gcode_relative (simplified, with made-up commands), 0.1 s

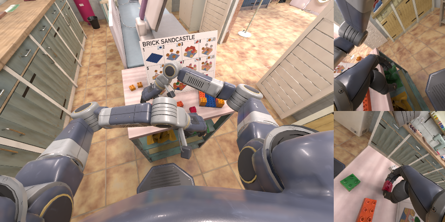R 468 10 882, 0 0 -100, -3 100 0, 27, tips 15 26 124, 24 67 126, 6 68 125, -10 40 61, -21 40 56. L 251 -146 935, 0 0 -100, -11 99 0, 48, tips 15 -15 124, 24 -78 125, 7 -78 125, -10 -40 66, -21 -40 59. Base. Camera 103 -12 1389, 53 -9 -84, -17 -99 0

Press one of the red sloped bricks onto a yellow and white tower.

T1 G91 G1 X1.2 Y-9.9 Z11.3 A0.0 B0.0 C-3.7 S12.2
T1 M100 (little) -0.1 0.6 -1.0
T2 G91 G1 X0.0 Y0.0 Z0.0 A0.0 B0.0 C0.0 S48.0
